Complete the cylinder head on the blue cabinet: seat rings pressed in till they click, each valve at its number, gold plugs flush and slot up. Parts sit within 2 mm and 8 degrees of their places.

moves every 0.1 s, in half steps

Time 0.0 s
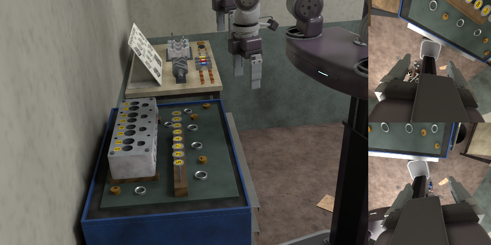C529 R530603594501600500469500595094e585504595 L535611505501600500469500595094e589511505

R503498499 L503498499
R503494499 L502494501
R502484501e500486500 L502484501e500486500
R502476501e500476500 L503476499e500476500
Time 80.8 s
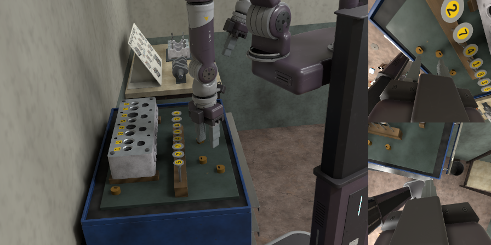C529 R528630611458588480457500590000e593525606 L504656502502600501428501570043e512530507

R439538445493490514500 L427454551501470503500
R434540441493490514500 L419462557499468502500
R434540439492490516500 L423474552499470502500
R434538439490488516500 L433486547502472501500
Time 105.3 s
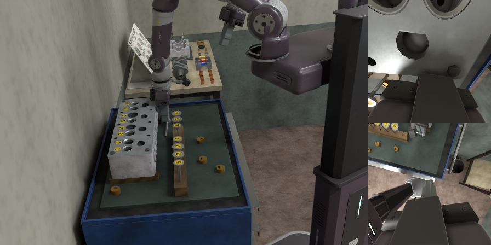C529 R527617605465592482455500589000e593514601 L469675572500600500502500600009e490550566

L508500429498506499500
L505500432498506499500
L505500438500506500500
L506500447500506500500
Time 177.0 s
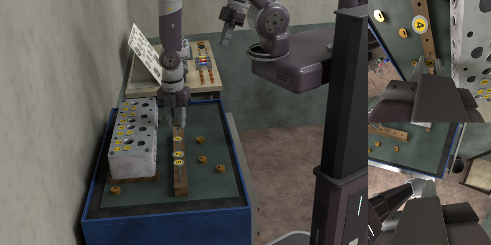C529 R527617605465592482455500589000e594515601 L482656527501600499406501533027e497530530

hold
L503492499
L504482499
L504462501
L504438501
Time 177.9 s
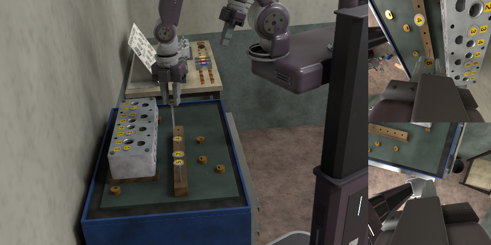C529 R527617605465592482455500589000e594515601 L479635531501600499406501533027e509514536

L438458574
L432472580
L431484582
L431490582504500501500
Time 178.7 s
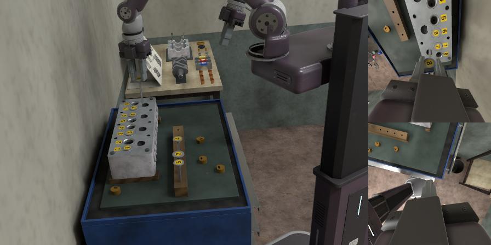C529 R526617605465592482455500589000e594515600 L450628564501600500406501534027e499522553

L456506553
L474510531
L488510515
hold
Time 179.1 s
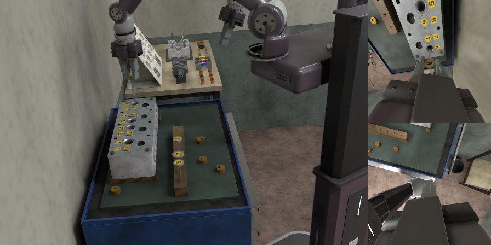C529 R526617605465592482455500589000e594515600 L443630572501600500406501534027e495528557

hold
L504498499
hold
hold
hold
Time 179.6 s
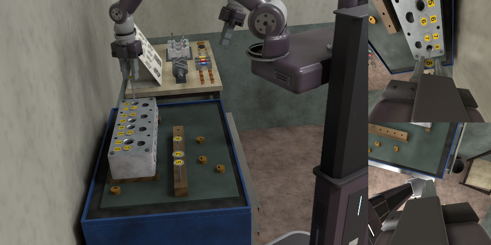C529 R526617605465592482455500589000e594515600 L443630573500600500406500534027e495528558

hold
L503514497
L504530495
L503536497
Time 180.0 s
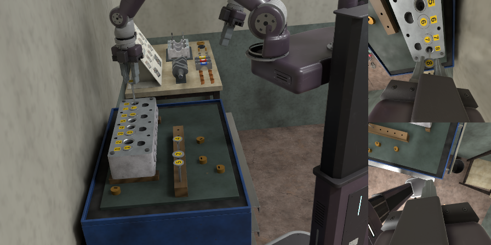C529 R527617605465592482455500589000e594515600 L443635572500600500406500534027e494530558

L503534499
L504532499
L503528499
L502534501
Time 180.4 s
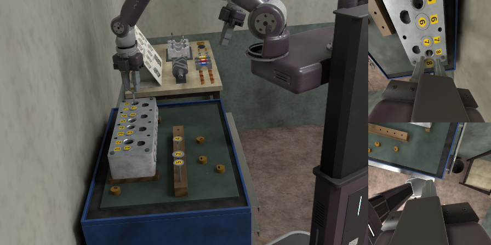C529 R526617605465592482455500589000e594515600 L443642572500600500406500534027e491534558

L502544501
L504550501
L502548501
L502534501
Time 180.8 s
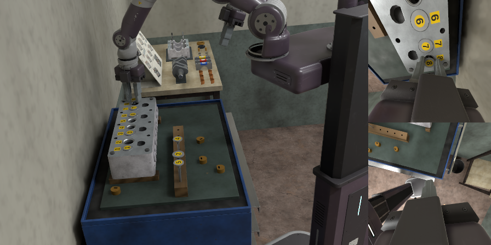C529 R526617605465592482455500589000e594515600 L443653572501600500406501534027e487542560

L502520501
hold
hold
hold
L502498501500500500510
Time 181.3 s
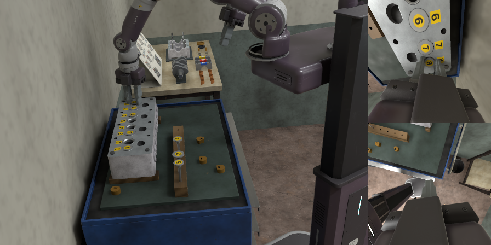C529 R527617605465592482455500589000e594515600 L443655572500600500406500534027e487544560

L503498499499500502509
hold
hold
L505494498
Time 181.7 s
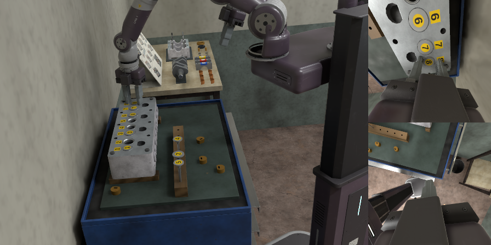C529 R526617605465592482455500589000e594515600 L443655573500600500406500534036e487544560

L506482496
L513474481
L530474455
L545482431
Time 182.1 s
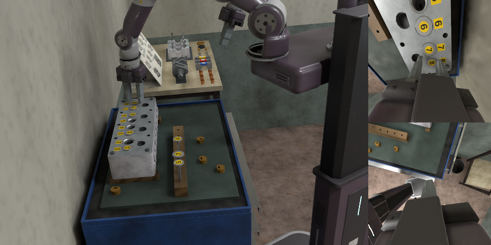C529 R526617605465592482455500589000e594515600 L444651570500600500406500534036e489539557

L555488415
L559492408501500498506
L560494406
L558496406
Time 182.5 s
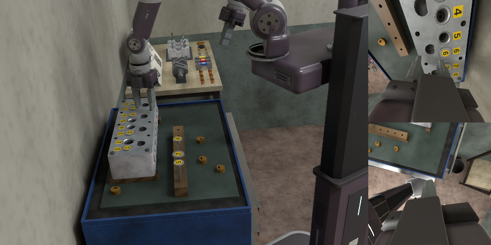C529 R527617605465592482455500589000e594515600 L457649550500600501406500534042e493531546

L558496406498500499500
L561496405
L562496405
L561496405
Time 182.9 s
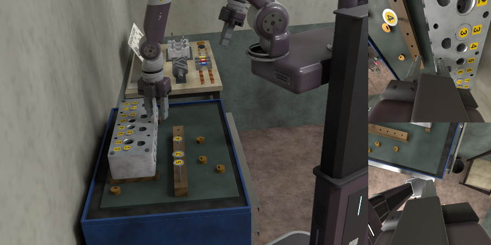C529 R526617605465592482455501589000e594515601 L469649530500600501406499534042e497527533

L561498403
L557500410496500499500
L551502420
L538506439
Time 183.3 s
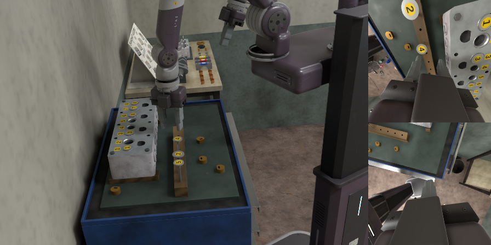C529 R527617605465592482455500589000e594515601 L480649511500600500406500534042e503525520

Re498502499 L523512464e497508467
L512512483
hold
L503500499
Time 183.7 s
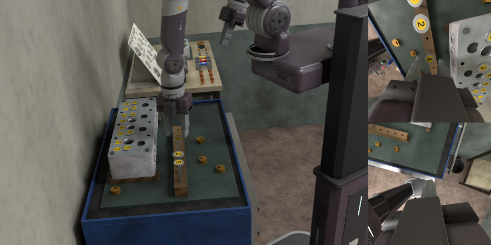C529 R527617605465592482455500589000e594515601 L483651506500600500406500534042e502527516

hold
hold
hold
hold
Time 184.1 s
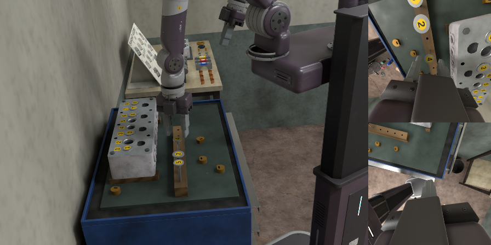C529 R527617605465592482455500589000e594515601 L483651506500600499406501534042e502527516

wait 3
L502498501
hold
hold
Re505506498 L502508501e500512500
L502518501
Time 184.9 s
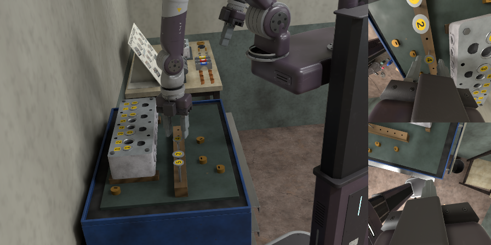C529 R527617605465592482455500589000e594515600 L483653506500600499406501534042e502527516

L502518501
L503514499
L503510499
L502504501
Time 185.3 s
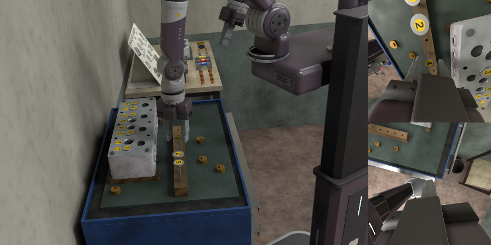C529 R526617605465592482455500589000e595516600 L483656506500600499406501534042e501531515

hold
hold
L502498501500500500460
L502498501500500500460
L503498499499500502463
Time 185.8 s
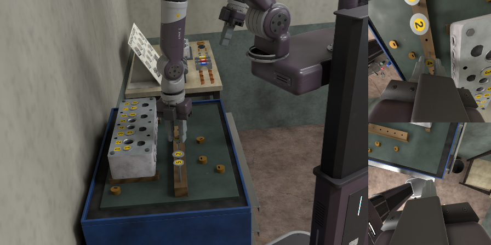C529 R527617605465592482455500589000e595516600 L483656506500600499406501534027e501531515

hold
L504498501500500500500
L504488501
L502474501
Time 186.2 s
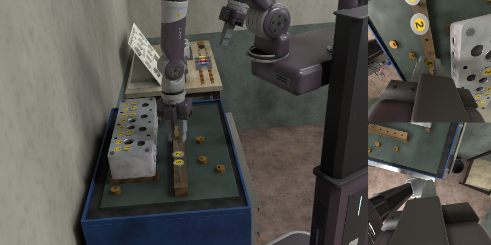C529 R526617605465592482455500589000e595516600 L483655506500600499406500534027e501530515

L502452501
L501430503
L491414507
L478410516
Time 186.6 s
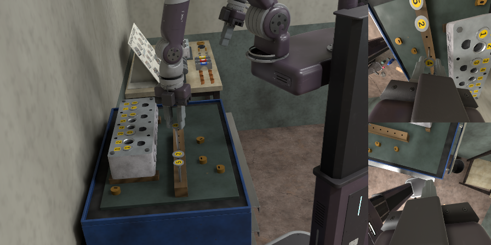C529 R527617605465592482455500589000e595516600 L482642507500600499406500534027e508520519

L454422529502500501500
L432440542
L419462550
L411478554
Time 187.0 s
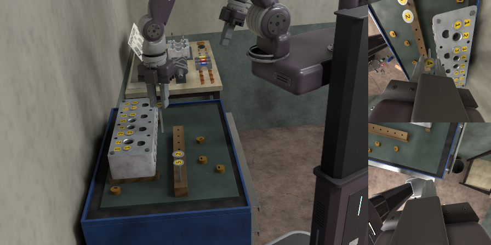C529 R527617605465592482455500589000e595516600 L472629513500600499406500534027e510515527

L411488556
L414494553
L422500549
L435506541
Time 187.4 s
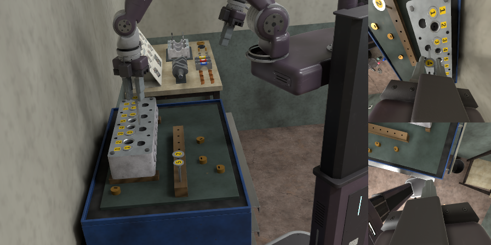C529 R526617605465592482455500589000e595516600 L451628525501600499406501534027e501521533

L459510528
L478512514
L494508504
L502502501
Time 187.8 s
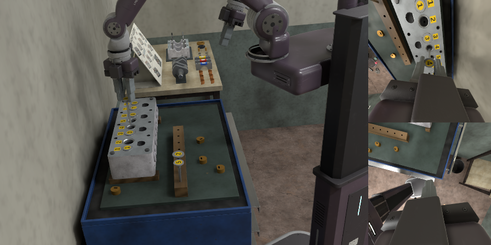C529 R526617605465592482455500589000e595516600 L445630529500600500406500534027e496525535

hold
hold
hold
L501514498
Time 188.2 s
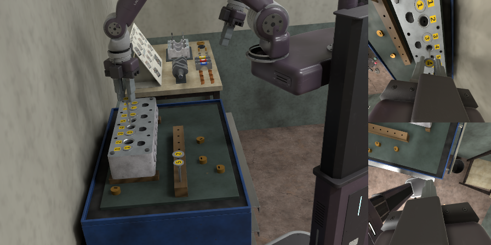C529 R527617605465592482455500589000e595516600 L445630530500600500406500534027e496525535

L501528498
L501536498
L503534499
L503530499500500500500
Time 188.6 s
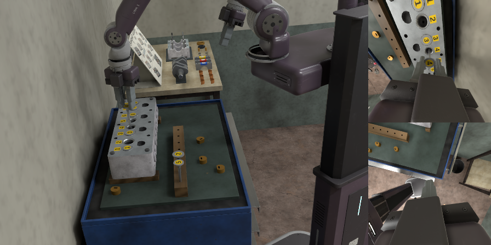C529 R526617605465592482455500589000e595516600 L444638529500600500406500534027e493530534

L504528501
L504536501
L504546499
L503550499
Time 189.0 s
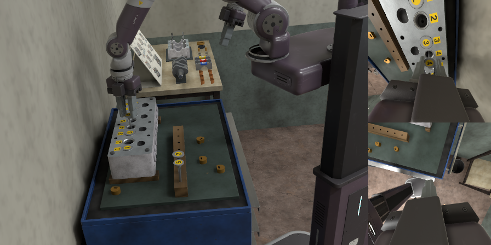C529 R527617605465592482455500589000e595516600 L444646529500600500406500534027e490535534

L503548499
L503534499
L503520499
hold
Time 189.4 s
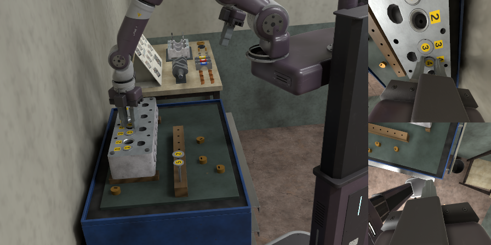C529 R527617605465592482455500589000e595516600 L445654529500600500406500534027e487541534

L502500501
hold
hold
L502498501500500500510
L503498499500500500509
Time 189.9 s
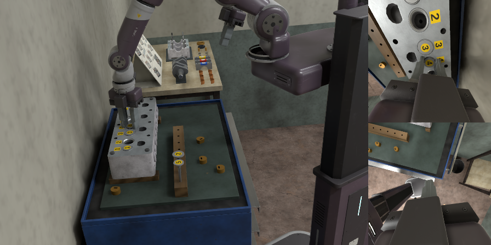C529 R527617605465592482455500589000e595516600 L445655529500600500406500534028e486541534

hold
hold
L504492499
L504484499
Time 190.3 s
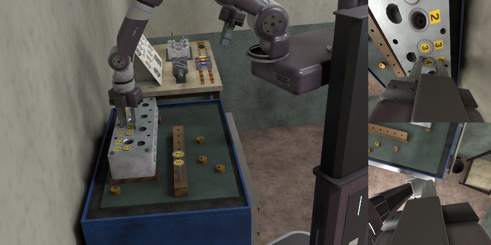C529 R526617605465592482455500589000e595516600 L444654529500600500406501534036e487541534

L515478488
L532476469
L547480449
L561486432
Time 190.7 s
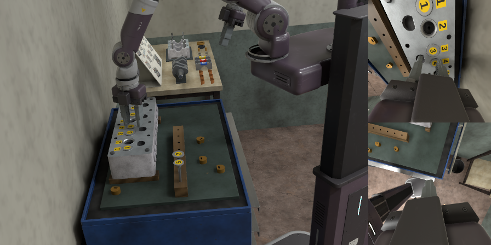C529 R526617605465592482455501589000e595516600 L448650525500600500406500534036e490535530

L569490424500500500511
L571492423
L571496423
L569496424
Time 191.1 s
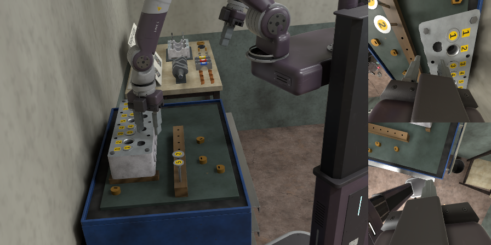C529 R527617605465592482455500589000e595516600 L464649507499600500406499534047e498530519

L570498425
L570498425
L567500430
L558502437
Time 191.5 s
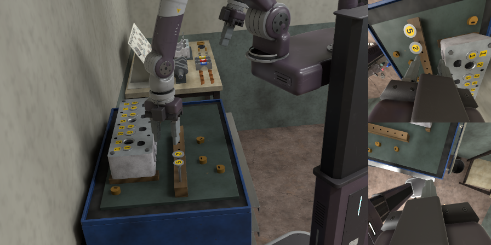C529 R527617605465592482455500589000e595516600 L478649492499600501406499534047e505528509

L544506454
L524512474
L512512489
hold
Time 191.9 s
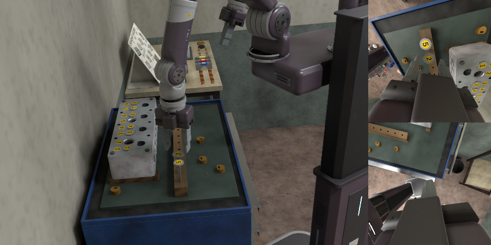C529 R527617605465592482455500589000e595516600 L484651485500600500406499534047e508530504

hold
hold
L502498501
hold
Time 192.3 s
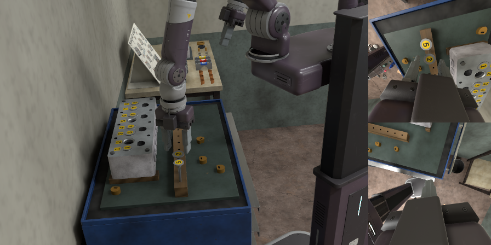C529 R527617605465592482455500589000e595516600 L484651485500600500406500534047e508530504

hold
L501508503
L503516503
L503518503
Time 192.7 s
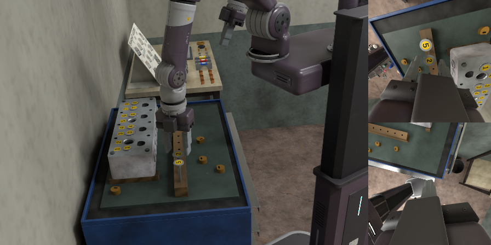C529 R527617605465592482455500589000e595516600 L484653486500600500406500534047e507531503

L502516501
L502510501
L502504501500500500500
hold
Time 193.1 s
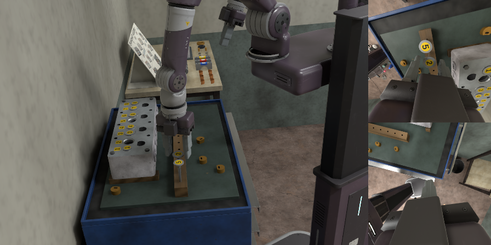C529 R527617605465592482455500589000e595516600 L484656486500600500406500534047e506533502

hold
L502498501500500500460
L502498501500500500460
L502498501500500500461
